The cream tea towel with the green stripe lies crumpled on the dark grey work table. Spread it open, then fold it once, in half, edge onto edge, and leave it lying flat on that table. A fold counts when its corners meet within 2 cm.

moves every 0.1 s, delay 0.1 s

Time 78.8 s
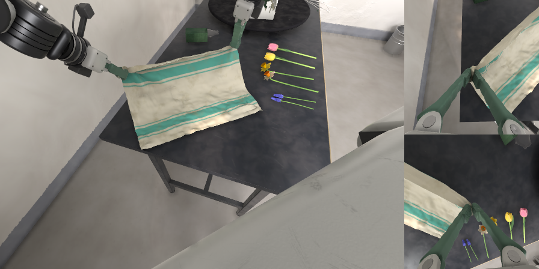C557 R530592409493597523543482589002e587492341 L437592368520580556589510455002e381514262

R495517518503500499500e486519510 L494515523505499499500
R498508509502500499500 L497507511504499499500
hold
R500500500 L501499500501500500500
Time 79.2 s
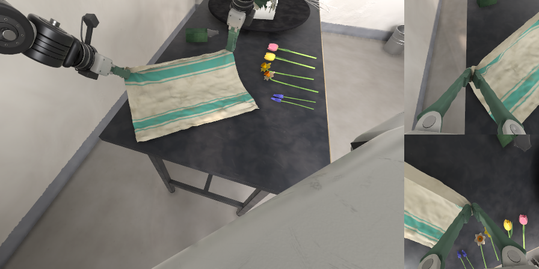C557 R528598415494597525543480588002e581501345 L434598376520577561590511457002e383522265

L501499500
hold
hold
hold
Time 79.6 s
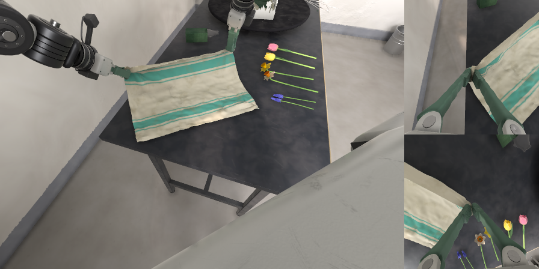C557 R528599415494597525543480588002e581501345 L434598376520577561589511457002e383522265

hold
hold
R501498498 L501499499499500500500
R505492488497500499500 L503493491493500502500
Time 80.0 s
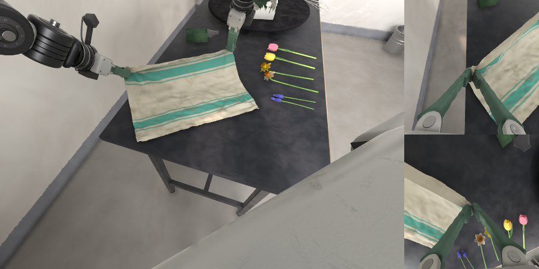C557 R528598415494597525543480588002e581501345 L434598376520577561589511457002e383522265

R510484476494500499500 L505485482486499505500
R515478465493501499500 L508478475482499506500
R518476460493501498500 L510476470481499506500
R518479459492500498500 L510480468480499506500
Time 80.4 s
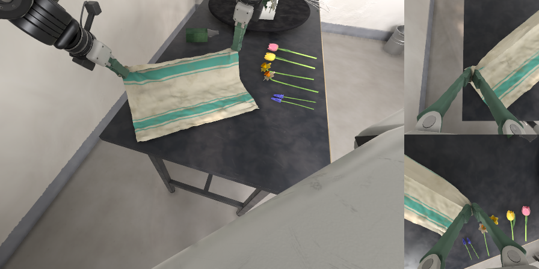C557 R533591404496598519544485589002e586496342 L437591368515588545589508456002e389514268

R516486460492500498500 L509486468481499506500
R515497464493500498500 L509497468484499505500e530480508
R514506467494501499500 L510506468487499504500e522482504
R513514468494501499500 L510515468488499504500e517488503
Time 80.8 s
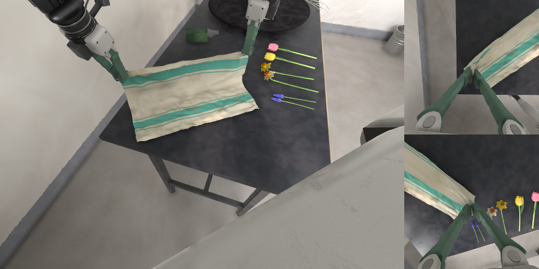C557 R540588387498600509544493590002e598491337 L442588353507598521589503455002e404501272

R511519469495500499500 L510519468489499504500e516493504
R511523472495500499500 L508523469489499503500e514499505
R510524474496500499500 L508523472489500503500e514500505
R509527476497500499500 L507526475492500502500e508503504
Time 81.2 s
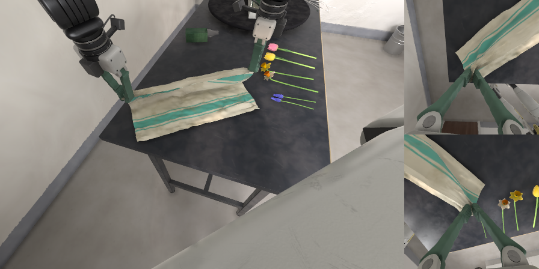C557 R544595376499600503544498590002e603494337 L445595342502600508590501456002e408500273

R508530478 L507529477e498507502
R508533479 L506532478498500500500e492514502
R507533481499500500500 L505532480498500500500e492518503
R506528486 L504528485e495516503
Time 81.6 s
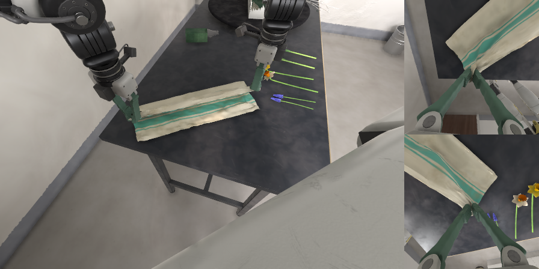C557 R547608366500600501544499590002e607500338 L448608332500600501590500456002e409502275

R504519491499501500500 L503519491499500500500
R503510495 L501509496
L500504498
hold
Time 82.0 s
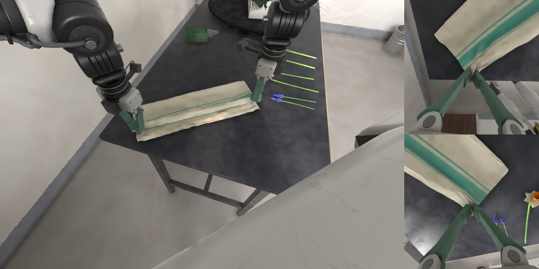C557 R548614363500600500544500590002e609504338 L450614328500600500590500456002e408507276

L500500501
hold
R501502501 L500501501
R501509498 L500508498
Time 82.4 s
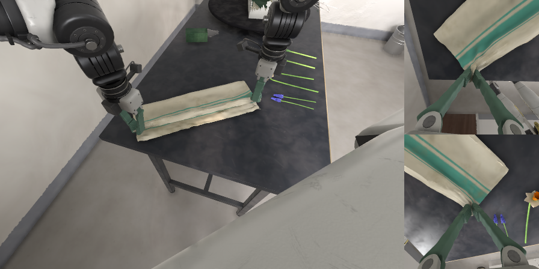C557 R549614363500600500544500590002e609504338 L450615328500600500590500456002e408508276

R501517494 L500516496
R501520493 L500519496
R501518494500501500500 L501517497500501500500
R501510497 L500510498
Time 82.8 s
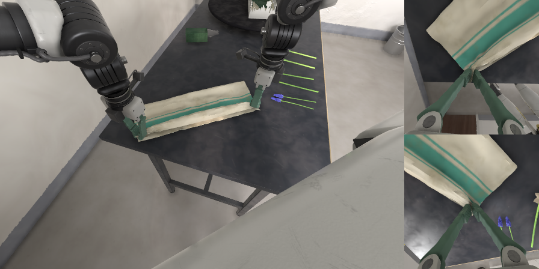C557 R549621360500600500544500590002e609507339 L450621327500600500590499456002e407511276

R501504499
hold
hold
hold
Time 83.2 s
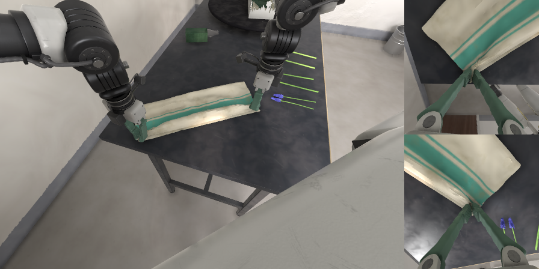C557 R549622360500600500545500589002e609508340 L450622326500600500589500455002e406513277

R502499500 L501500500
R504499499500500500528 L501499500500500500528
hold
R502500499
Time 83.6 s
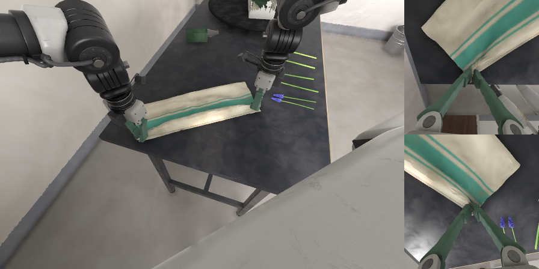C557 R550622359500600500545500589004e610508339 L450622326500600500589500455005e407513277

hold
hold
hold
R500499500 L501499499
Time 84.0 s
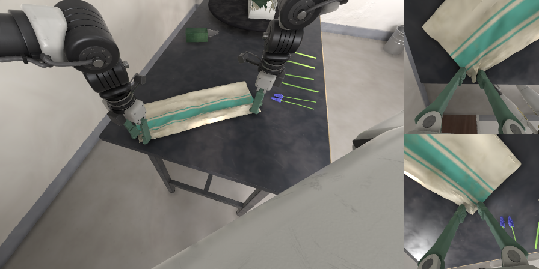C557 R550622359500600500545500589030e610508339 L450622326500600500589500455030e407513277

R500494500 L501494499
R500488500 L500488500
R499481500e504493496 L500481500
R500474499500500500531e505491495 L500474500500500500531e501481494
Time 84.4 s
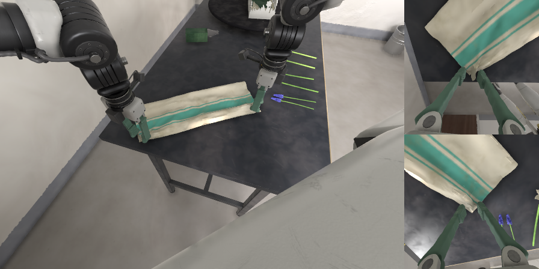C557 R550619359500600500545500589030e611507338 L450619326500600500589500455030e406511276

R502467499 L499466499e501475493
R504460499500500500540 L498460496500500500540
R506455497500500500540 L497455493500500500540
R508453496499500499540e507471483 L497454492500500500540
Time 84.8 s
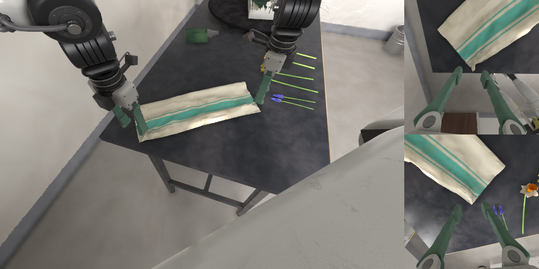C557 R551601359499600501545500589066e615500333 L450602325500600500589500455063e405499272

R507461497499500499540e503469483 L497461492499500500540
R505472498500500499540e500474486 L498472494499500500540e503476490
R503486499500500500529e500486492 L499485498499500500532
L500495500
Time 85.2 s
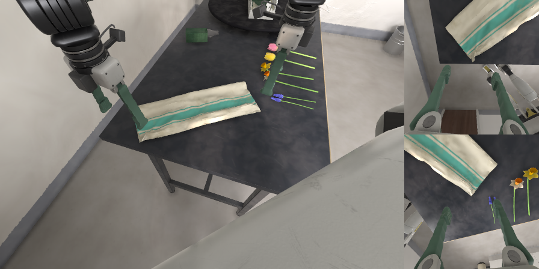C557 R554589358500600501545499589116e617490328 L449589323500600500589500455113e404491268

hold
R499500501
hold
hold
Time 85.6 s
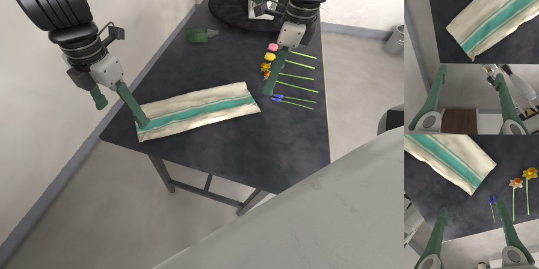C557 R554589358499600500545500589124e617489327 L449589322500600500589499455124e405489267

L501505499500500500460
L502511498500500500460
L502515498500500500460
R500500500 L502517498500500500460
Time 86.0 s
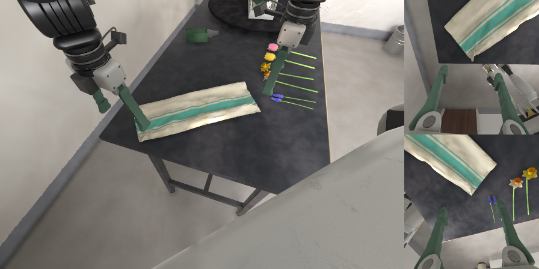C557 R554589358499600500545500589124e617489327 L449592322500600500589500455106e404492268

L502519497500500500460
L503520496501500500460
L503521496501500500460
L502522497500500500460e502510505
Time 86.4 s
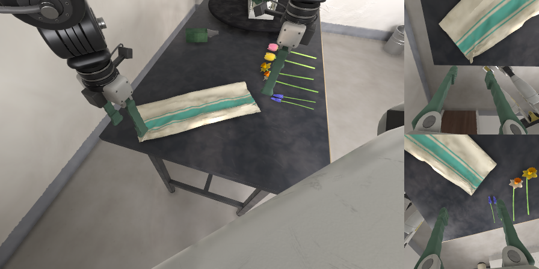C557 R554589358499600500545500589124e617489327 L450600320500600500589500455067e404496270

L502522499500500500460
L502522499500500500460
L501522500500500500469
L500523500
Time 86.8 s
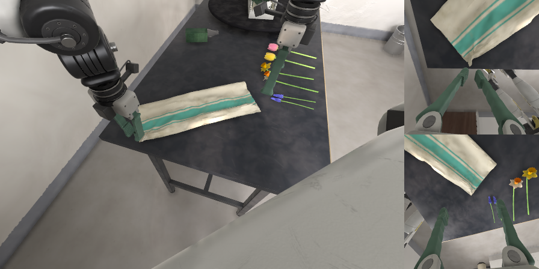C557 R554588358499600500545500589124e617489327 L451609320500600500589500455010e404501272

L500523501
L500523502
L499521505
L498518507
